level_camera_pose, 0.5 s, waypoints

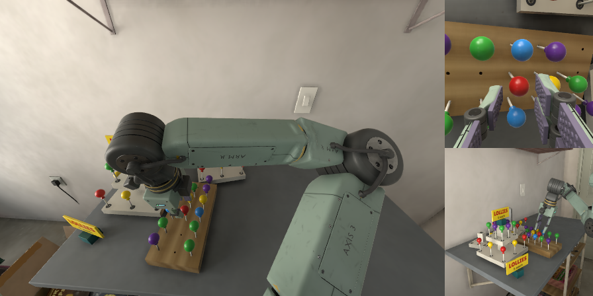R -112 345 252, 2 96 29, 5 -29 95, 34. Base. Camera 472, 0 54 84, 100 0 0
R472586313502596529505471595034 B500500500

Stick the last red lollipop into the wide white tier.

R472594315502596529506471595034
